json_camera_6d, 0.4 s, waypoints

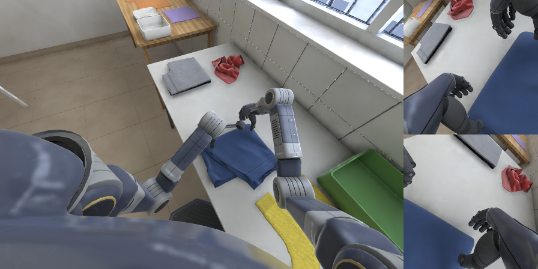R 219 -53 725, 9 67 74, -38 -66 65, 62, tips 15 9 124, 21 85 125, 4 85 125, -13 86 121, -28 88 109. L 42 23 679, 2 67 75, 7 74 -66, 62, tips 15 -8 124, 21 -85 125, 4 -85 125, -13 -86 122, -28 -88 109. Base. Head 17 59. Camera 1430, 0 -51 -86
{"right": {"position": [0.219, -0.053, 0.725], "rotation": [-0.923, 0.333, -0.196, -0.376, -0.663, 0.647], "gripper": 0.062, "thumb": [0.015, 0.009, 0.124], "index": [0.021, 0.085, 0.125], "middle": [0.004, 0.085, 0.125], "ring": [-0.013, 0.086, 0.121], "little": [-0.028, 0.088, 0.109]}, "left": {"position": [0.042, 0.023, 0.679], "rotation": [0.997, -0.064, 0.037, 0.072, 0.744, -0.665], "gripper": 0.062, "thumb": [0.015, -0.008, 0.124], "index": [0.021, -0.085, 0.125], "middle": [0.004, -0.085, 0.125], "ring": [-0.013, -0.086, 0.122], "little": [-0.028, -0.088, 0.109]}, "base": [0.000, 0.000, 0.000], "head": [0.295, 1.028]}

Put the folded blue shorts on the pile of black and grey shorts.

{"right": {"position": [0.221, -0.032, 0.756], "rotation": [-0.942, 0.291, -0.170, -0.329, -0.683, 0.653], "gripper": 0.062, "thumb": [0.015, 0.009, 0.124], "index": [0.021, 0.086, 0.125], "middle": [0.004, 0.085, 0.125], "ring": [-0.013, 0.086, 0.121], "little": [-0.028, 0.089, 0.109]}, "left": {"position": [0.047, 0.041, 0.711], "rotation": [0.997, -0.064, 0.038, 0.072, 0.738, -0.670], "gripper": 0.062, "thumb": [0.015, -0.008, 0.124], "index": [0.021, -0.085, 0.125], "middle": [0.004, -0.085, 0.125], "ring": [-0.013, -0.086, 0.122], "little": [-0.028, -0.088, 0.109]}, "base": [0.000, 0.000, 0.000], "head": [0.295, 1.028]}
